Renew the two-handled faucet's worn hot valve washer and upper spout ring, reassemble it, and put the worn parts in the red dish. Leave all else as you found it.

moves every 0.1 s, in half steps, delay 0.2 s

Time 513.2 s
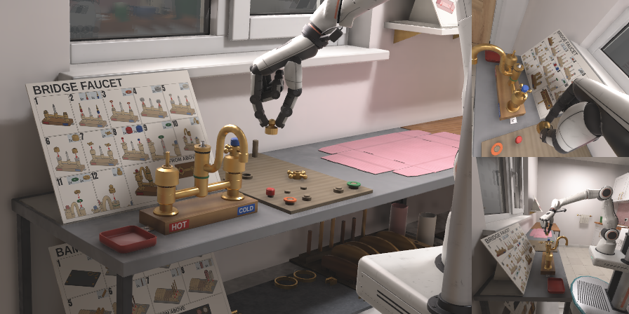C515 R527598685499600499400499506004t521549677i523584678m509564590r485560581l469559573e600505598

R567552555
R567554555
R566552553
R566552553
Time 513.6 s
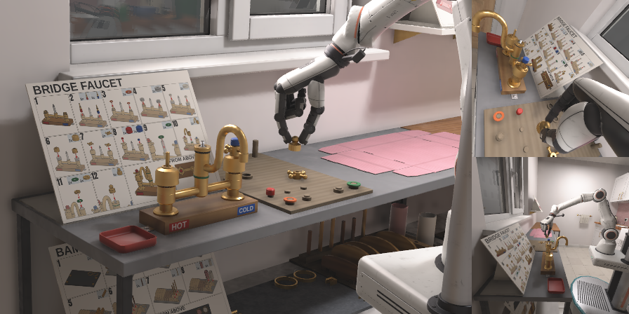C515 R542610696499600499400499505004t521549677i523584678m509564590r485560581l469559573e602509608

R558554547
R550558539
R528552521
R510546505
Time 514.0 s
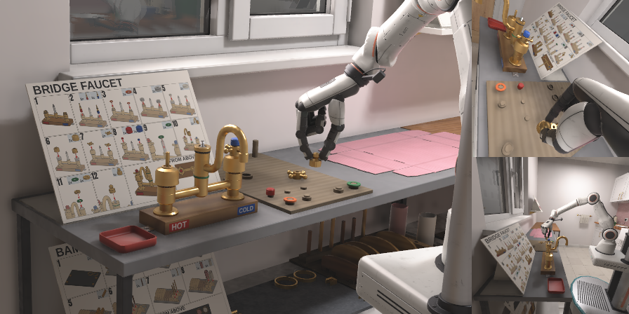C515 R555622707499600499400500506004t521549677i523584678m509564590r485560581l469559573e604515618

R500532497
R500520497
hold
hold
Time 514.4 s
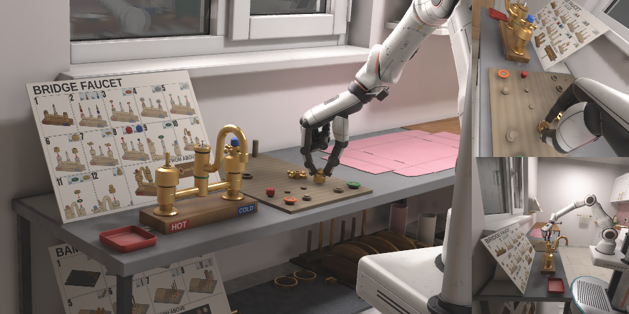C515 R556630708500600499400500506004t521549677i523584678m509564590r485560581l469559573e604518622

hold
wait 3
R499498499
hold
hold
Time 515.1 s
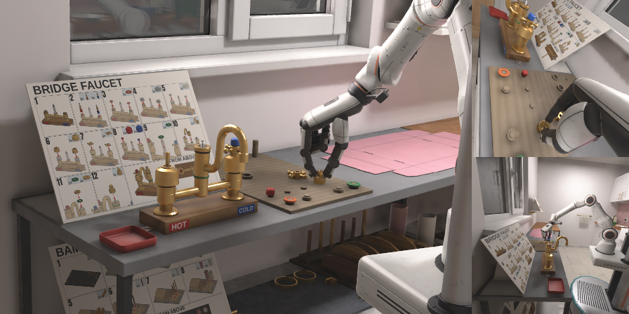C515 R556630708500600500400500506004t521549677i523584678m509564590r485560581l469559573e604518622

hold
R501500499t500504499i500496499
Rt500501500i500499500
Rt500499500i500501500
Rt500498500i500502500
